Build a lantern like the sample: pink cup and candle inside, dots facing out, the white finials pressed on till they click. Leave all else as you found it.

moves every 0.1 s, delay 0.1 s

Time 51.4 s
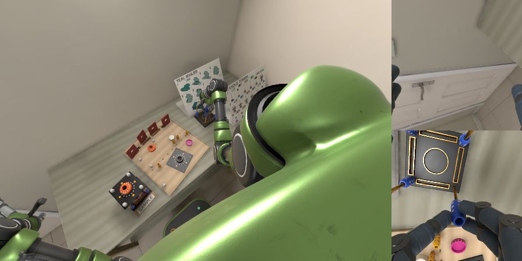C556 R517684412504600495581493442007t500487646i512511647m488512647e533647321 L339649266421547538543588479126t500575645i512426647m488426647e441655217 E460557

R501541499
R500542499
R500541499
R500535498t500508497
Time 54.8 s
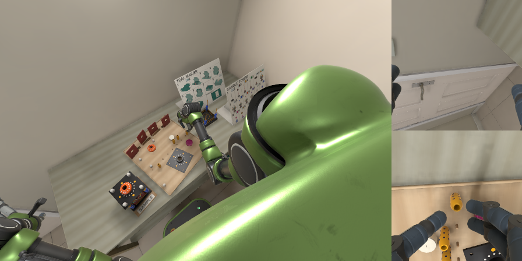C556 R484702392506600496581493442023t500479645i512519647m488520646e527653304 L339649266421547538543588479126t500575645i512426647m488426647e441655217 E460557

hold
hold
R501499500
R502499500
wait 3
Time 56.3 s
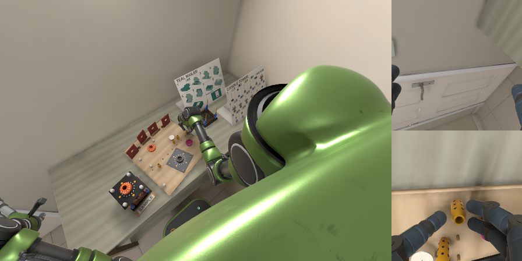C556 R484710392506600496582493443023t500479645i512519647m488520646e527653303 L339649266421547539543588479126t500575645i512426647m488426647e441655217 E460557

Rt500504500i500496500m500497500
R500500500t500505500i500495500m500496500
R500501500t500505500i500495500m500496500
Rt500505500i500495500m500496500
Rt500505500i500495500m500496500
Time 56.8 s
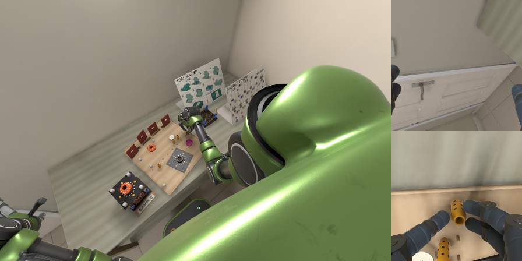C556 R484710392506600496582493443015t500484645i512515647m488516646e527653303 L339649266421547539543588479126t500575645i512426647m488426647e441655217 E460557

R501497499t500505500i500495500m500496500
R501490499t500499500i500499500m500495500
R502482500t500503498i500497498m500498499
R506474508t500507497i500495497m500497498
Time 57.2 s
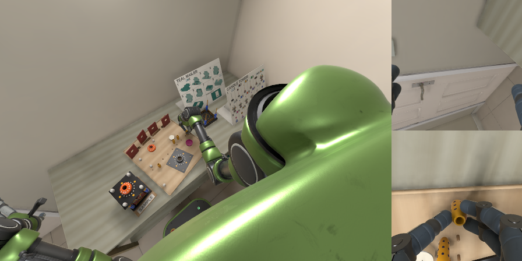C556 R484710392506600496582493443010t500487646i512512647m488514647e527653303 L339649266421547539543588479126t500575645i512426647m488426647e441655217 E460557

R512469517t500509496i500494497m500497498
R520467529t500507498i500496499
R526468537
R530469543i500495498
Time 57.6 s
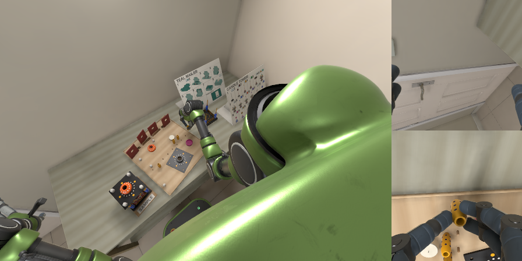C556 R487700397505600496582493443008t500488645i512512646m488514646e527652308 L339649266421547539543588479126t500575645i512426647m488426647e441655217 E460557

R532471545500500499500i500494498
R533473546m500495499
R533474546500500499500m500495498
R533474547499500499500
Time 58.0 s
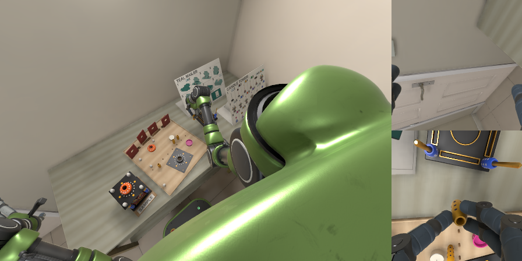C556 R498690413506600496582493443008t500488645i512512647m488514646e527647321 L339649266421547539543588479126t500575645i512426647m488426647e441655217 E460557

R533474547t500506497
R533475547
R534477547t500507497i500494498
R532481544500500499500
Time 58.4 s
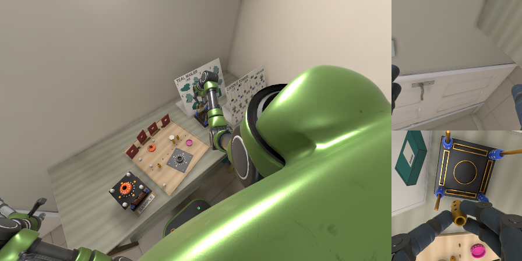C556 R510681430507600495582492443008t500488645i512512647m488513646e529638337 L339649266421547539543588479126t500575645i512426647m488426647e441655217 E460557

R528485540m500495498
R521493530i500493497m500494498
R514499520
R507502509
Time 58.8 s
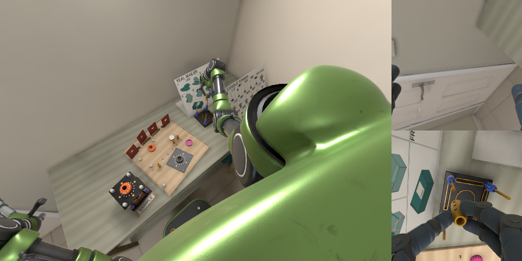C556 R520676444507600494582491443008t500488645i512512647m488513646e533626351 L339649266421547539543588479126t500575645i512426647m488426647e441655217 E460557

hold
R501499499
hold
hold
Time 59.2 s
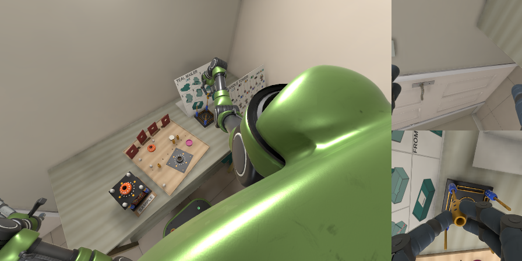C556 R522677447507600494582491443007t500488645i512511646m488513646e534623353 L339649266421547538543588479126t500575645i512426647m488426647e441655217 E460557

hold
hold
R499499498
R499498497
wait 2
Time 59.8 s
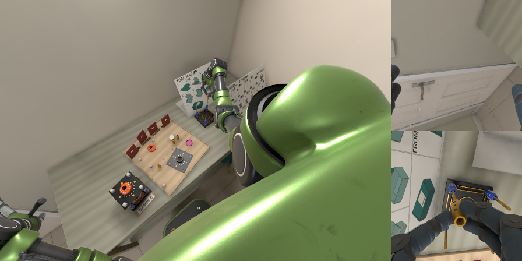C556 R522677447507600495581491443007t500488645i512511646m488513646e534624353 L339649266421547538543588479126t500575645i512426647m488426647e441655217 E460557

hold
R500500499500500501500
R499501500
R499502500
R499503499
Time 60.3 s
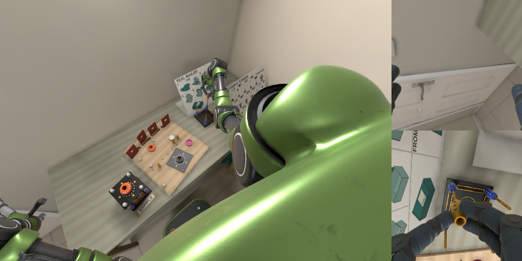C556 R521677447507600495582491443007t500488645i512511646m488513646e534624353 L339649266421547538543588479126t500575645i512426647m488426647e441655217 E460557

R500505499
R500507499
R500511499
R500515498
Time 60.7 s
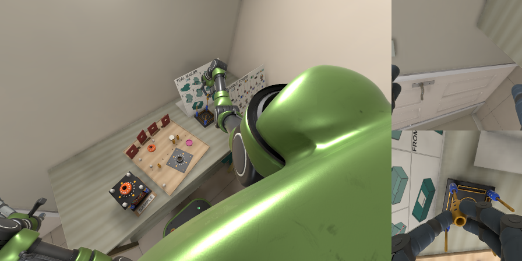C556 R521679447507600494582491443007t500488645i512511646m488513646e534624353 L339649266421547538543588479126t500575645i512426647m488426647e441655217 E460557

R500525498
R500533498
R500534498
R500528499
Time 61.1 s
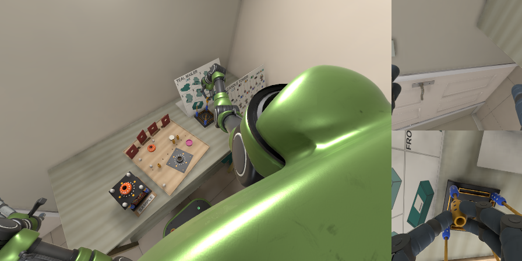C556 R521687447507600494582491443007t500488645i512511646m488513646e534623354 L339649266421547538543588479126t500575645i512426647m488426647e441655217 E460557

R500517499
hold
hold
hold
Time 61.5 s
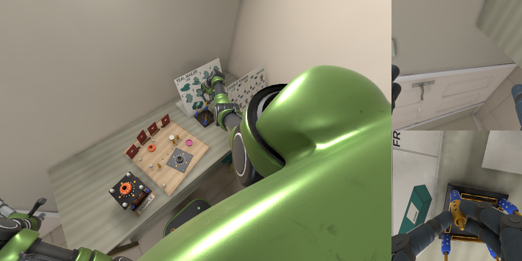C556 R521695447507600494582491443007t500488645i512511646m488513646e534622355 L339649266421547538543588479126t500575645i512426647m488426647e441655217 E460557

Rt500505498i500495498m500495498
R500498499t500502499i500498499m500498499
R500497499t500499500i500501500m500501500
R500495498t500498500i500502500m500502500
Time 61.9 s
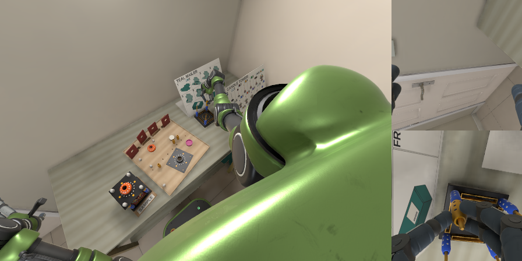C556 R521695447507600495582491443009t500487645i512512646m488514646e534622355 L339649266421547538543588479126t500575645i512426647m488426647e441655217 E460557

R500487498t500497500i500503500m500503500
R499478497t500496500i500504500m500504500
R494467492t500495500i500506500m500505500
R488462483500500501500m500503500
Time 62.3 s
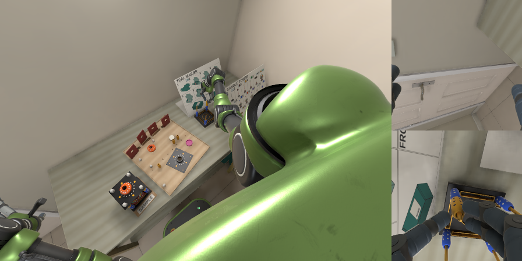C556 R521690447507600495582492443016t500483645i512516646m488517646e534623354 L339649266421547538543588479126t500575645i512426647m488426647e441655217 E460557

R477467469500499501500t500497500i500503500
R468478458
R461491450500498500500
R459501447500498500500
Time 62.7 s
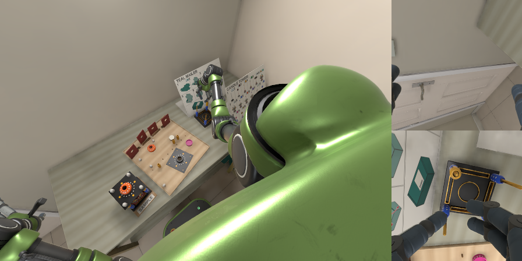C556 R512680436506600495582493443023t500480645i512519647m488519646e531632345 L339649266421547538543588479126t500575645i512426647m488426647e441655217 E460557

R459509447500498500500
R459514447500498500500
R459516448500498500500
R459516448500498500500
